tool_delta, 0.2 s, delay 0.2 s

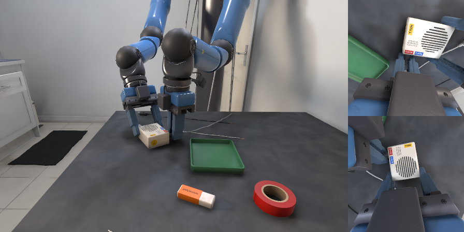R -72 229 494, 29 82 -49, -86 0 -51, 60. L 5 230 470, -2 100 3, -50 -4 86, 12. Camera 252, 0 36 93, 100 -1 0

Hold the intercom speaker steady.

R498494499504500497490 L507501500500502500488
